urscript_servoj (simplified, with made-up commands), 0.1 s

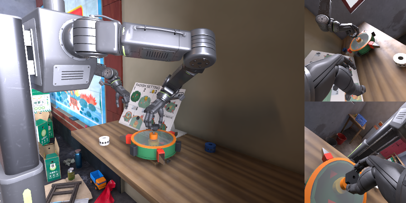R joints 88 47 -116 105 116 -79 -120, 353 -195 136, -1 0 -100, -98 19 1, 34, tips 13 14 105, 20 60 105, 5 61 105, -8 36 47, -18 35 43. L joints 73 55 -96 120 84 -42 -20, 401 98 161, 0 -1 -100, -16 99 -1, 33, tips 13 -8 104, 13 -70 105, 5 -36 62, -8 -34 55, -18 -33 50. Torso joints 808. Base. Camera -192 -699 407, 71 67 -21, 69 -72 2
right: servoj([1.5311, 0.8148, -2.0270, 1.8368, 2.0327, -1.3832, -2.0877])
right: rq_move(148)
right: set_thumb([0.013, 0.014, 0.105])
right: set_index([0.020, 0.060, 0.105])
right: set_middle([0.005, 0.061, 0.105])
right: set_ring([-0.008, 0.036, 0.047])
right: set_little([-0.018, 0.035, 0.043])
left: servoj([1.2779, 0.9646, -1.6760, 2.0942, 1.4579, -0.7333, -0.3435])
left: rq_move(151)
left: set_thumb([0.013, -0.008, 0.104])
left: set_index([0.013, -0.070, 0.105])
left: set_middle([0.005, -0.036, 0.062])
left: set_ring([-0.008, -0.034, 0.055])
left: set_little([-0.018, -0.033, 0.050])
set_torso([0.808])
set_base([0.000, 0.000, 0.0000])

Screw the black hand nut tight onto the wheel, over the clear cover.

right: servoj([1.5569, 0.7681, -2.0735, 1.8169, 2.0527, -1.3528, -2.1014])
right: rq_move(195)
right: set_thumb([0.014, 0.030, 0.101])
right: set_index([0.019, 0.052, 0.104])
right: set_middle([0.005, 0.053, 0.103])
left: servoj([1.2767, 0.9646, -1.6764, 2.0939, 1.4571, -0.7318, -0.3439])
left: rq_move(152)
left: set_middle([0.005, -0.036, 0.061])
left: set_little([-0.018, -0.033, 0.049])
set_base([0.000, 0.000, 0.0002])
